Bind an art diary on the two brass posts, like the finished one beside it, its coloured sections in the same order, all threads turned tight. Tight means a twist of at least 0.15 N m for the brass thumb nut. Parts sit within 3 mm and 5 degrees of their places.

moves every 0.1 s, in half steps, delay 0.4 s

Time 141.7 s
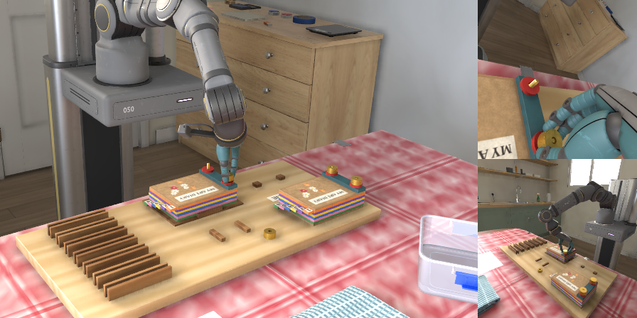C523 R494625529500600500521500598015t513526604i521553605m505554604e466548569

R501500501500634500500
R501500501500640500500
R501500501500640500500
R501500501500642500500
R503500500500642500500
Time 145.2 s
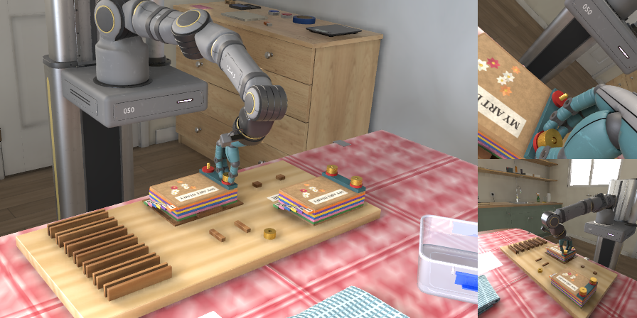C523 R494625529500600500451500587015t513526604i520553605m505554604e474562574

R499502499500492500500t500499500i500501500m500501500
R499502499500486500500t500498500i500502500m500501500
R500502497500468500500t500498500i500502500m500502500
R501500499500444500500t500497500i500503500m500503500e526504531
R501500499500412500500t500494500i500505500m500507501
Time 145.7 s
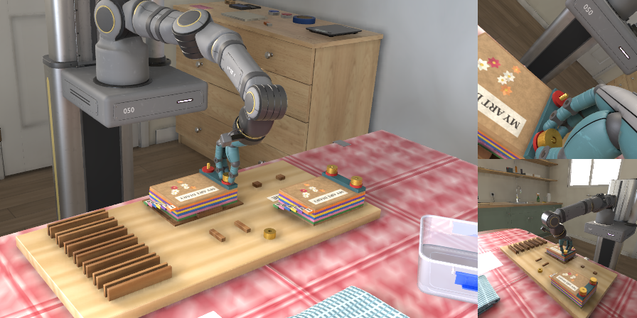C523 R494625529500600500450500587016t513525604i520553605m505555604e474562574

R503500500499388499500i500505500m500508501
R501500499499372499500m500509502e567480623
R501498501499364501500m500502501
R499496501499362501500m500498500
R499496501499362501500
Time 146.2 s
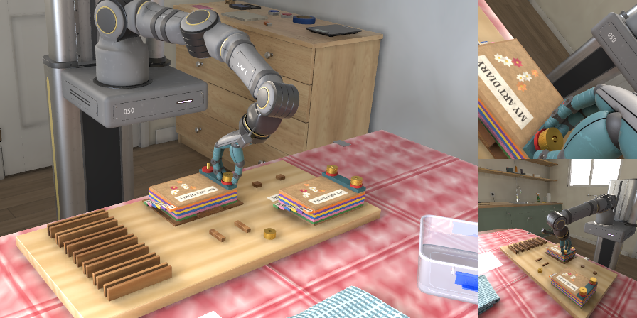C523 R495625528500600500422500563025t513521604i520558605m505559604e478563579

R499496501499362501500
R498496504497362503500e504444616
R498498504497362503500
R497498503499362501500
R494500503499362501500
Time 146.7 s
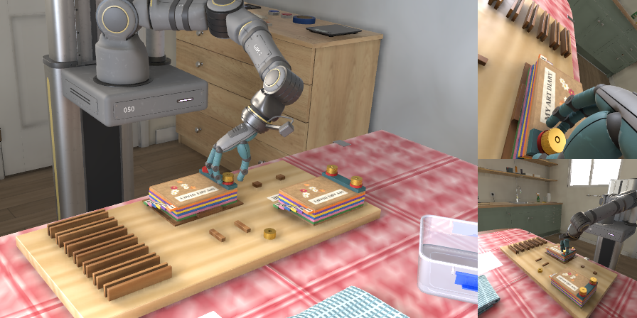C523 R495626528502600501404502471031t513518604i520561605m505562605e489557605

R491502502500366500500
R494502503497378500500
R500496500496390498500
R504494499497398497500t499500500
R504490496497404497500t497500500
